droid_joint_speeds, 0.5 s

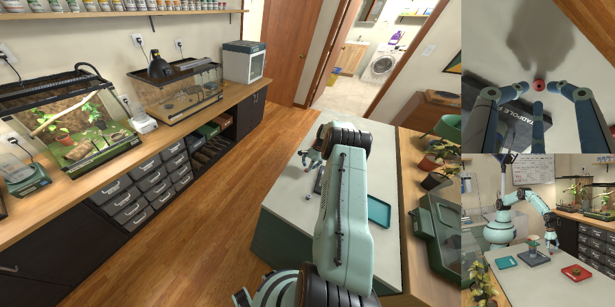R joints 49 61 57 6 58 1, 417 -500 44, -1 1 -100, 61 -80 -1, 35, tips 0 -26 146, 22 13 146, -22 13 146. Torso joints 283. Base. Camera 47 177 739, 66 -29 -69, -41 -91 0

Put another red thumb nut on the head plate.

[-0.01, 0.09, -0.03, 0.00, -0.06, 0.05, 0.83, 0.000, 0.013, 0.001, -0.012, -0.008, 0.001, 0.011, -0.006, 0.000, 0.000, 0.000, 0.000, 0.000]
